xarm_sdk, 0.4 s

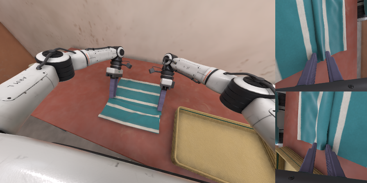R 429 -51 832, -62 3 -78, 78 -4 -62, 24. L 456 243 832, -63 4 -78, -78 4 63, 24. Base. Head 12 50. Camera 145 16 1289, 63 13 -77, 21 -98 0
right.set_servo_cartesian([429.1, -51.3, 831.8, -141.4, 0.4, 87.2])
right.set_gripper_position(157)
left.set_servo_cartesian([456.1, 242.9, 831.7, 141.0, 0.3, -93.1])
left.set_gripper_position(158)
base.move(0.0, 0.0, 0.0)
head.move(12.0, 50.1)

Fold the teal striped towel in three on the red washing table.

right.set_servo_cartesian([454.4, -52.0, 837.9, -149.2, 0.2, 86.8])
left.set_servo_cartesian([482.0, 241.6, 838.1, 149.1, 0.2, -93.1])
base.move(0.2, 0.0, 0.0)
